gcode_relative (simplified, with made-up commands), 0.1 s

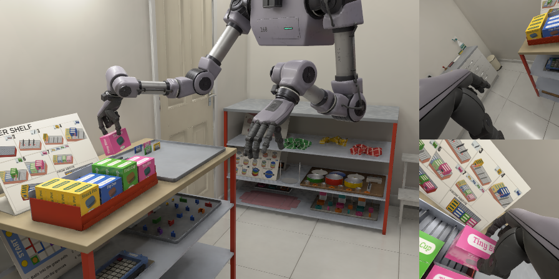R 551 -398 212, -22 15 -96, 38 -90 -23, 24, tips 15 19 124, 23 72 125, 5 45 63, -12 43 56, -28 40 51. L 380 280 268, 0 0 -100, -100 0 0, 96, tips 15 12 123, 26 -105 124, 5 -106 125, -16 -106 122, -40 -102 103. Base. Camera 1080 1046 558, -54 -80 -25, -83 56 -1

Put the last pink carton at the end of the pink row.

T1 G91 G1 X-0.5 Y3.1 Z-12.7 A-0.3 B0.4 C-0.3 S9.2
